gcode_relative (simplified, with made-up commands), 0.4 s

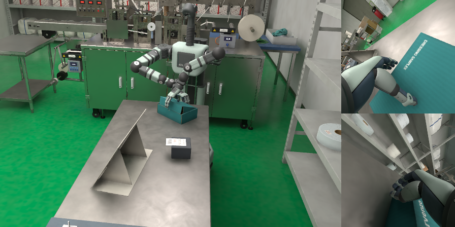R 350 101 848, 14 34 -93, 34 87 37, 8, tips 12 29 105, 17 50 105, 3 49 105, -11 50 102. L 507 49 909, -7 3 -100, -87 49 7, 81, tips 12 16 100, 18 -92 103, 3 -94 102, -10 -95 100. Base. Camera 2385 793 1814, -83 -33 -44, -39 92 3

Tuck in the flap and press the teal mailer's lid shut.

T1 G91 G1 X0.1 Y0.2 Z0.3 A0.0 B0.0 C0.0 S7.8
T1 M100 (ring) 0.7 1.0 0.1
T2 G91 G1 X24.2 Y-9.9 Z-1.2 A-1.5 B-2.8 C0.0 S80.6
T2 M100 (index) -0.4 -1.3 -0.7
